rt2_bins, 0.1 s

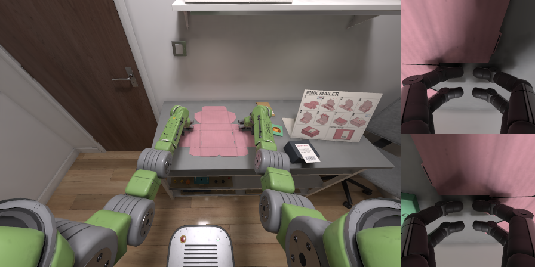R 754 -317 8, 47 1 -88, 0 100 0, 12, tips 18 -14 130, 18 14 130, -18 15 131, -18 -14 131. L 750 107 8, 47 0 -88, 0 100 0, 13, tips 18 14 130, 18 -15 130, -18 -15 130, -18 15 130. Base. Head 0 50. Camera 110 0 696, 64 0 -77, 0 -100 0

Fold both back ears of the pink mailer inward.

0 127 129 129 128 128 128 228 128 128 128 128 128 128 128 128 128 128 128 128 127 128 129 128 128 128 228 128 128 128 128 128 128 128 128 128 128 128 128 128 128 128 128 128
